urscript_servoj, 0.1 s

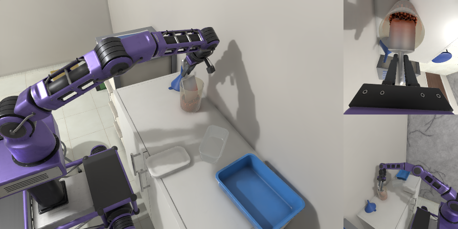R joints 11 59 26 46 6 81 -98, 676 99 176, -6 48 -88, -98 -17 -2, 16. Torso joints 86. Camera 223 -680 799, 31 64 -70, 90 -44 1
servoj([0.1970, 1.0311, 0.4573, 0.7948, 0.1121, 1.4053, -1.7146])
rq_move(202)
set_torso([0.086])

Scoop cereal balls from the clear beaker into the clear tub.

servoj([0.1268, 0.9637, 0.3955, 0.8506, 0.0279, 1.3581, -1.6569])
rq_move(255)
